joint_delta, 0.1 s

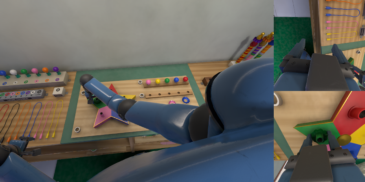R joints -22 40 49 0 -89 35, 615 -1 845, 0 0 -100, -23 -97 0, 55. L joints 26 -1 128 0 -102 29, 438 388 958, 37 18 -91, 78 -59 20, 94. Torso joints 701. Base. Camera 93 -34 1617, 49 -27 -83, -48 -88 0

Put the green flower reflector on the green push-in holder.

R500501495500505500497
